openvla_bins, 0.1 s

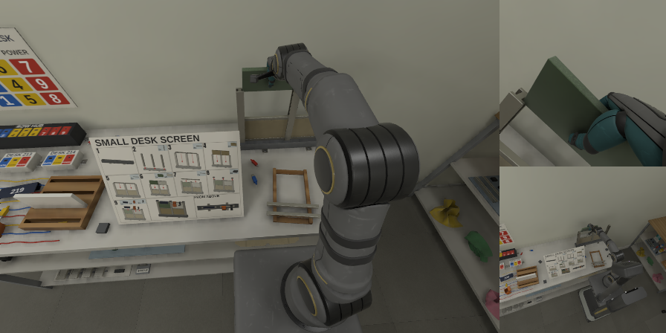R 65 -267 668, -4 32 95, -4 -95 32, 8, tips 13 29 105, 18 49 106, 3 50 105. Base. Camera 694, 0 -59 -81

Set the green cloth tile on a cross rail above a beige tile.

128 127 129 118 129 128 0 128 128 128 128 128 128 128 128 128 128 128 128
